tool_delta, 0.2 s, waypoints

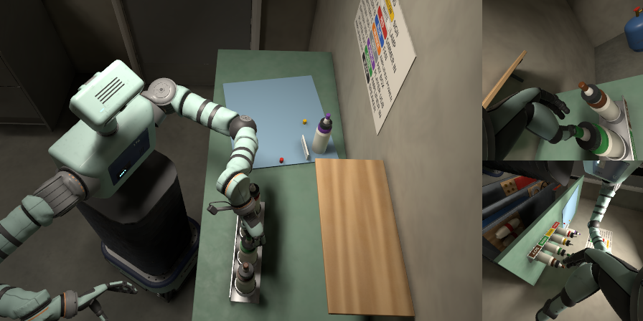R -307 1058 240, 76 53 -37, 44 0 90, 81, tips 13 -10 103, 18 89 104, 3 90 105. L 36 1070 439, 0 100 0, -66 0 75, 20, tips 13 -24 104, 20 -56 105, 5 -56 105. Base. Camera 1306, 0 83 55, 100 0 0

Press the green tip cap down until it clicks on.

R499500502500500500500t500500500i500500500m500500500 L499498509500500500503t499503501i500500500m500500500 B500500500
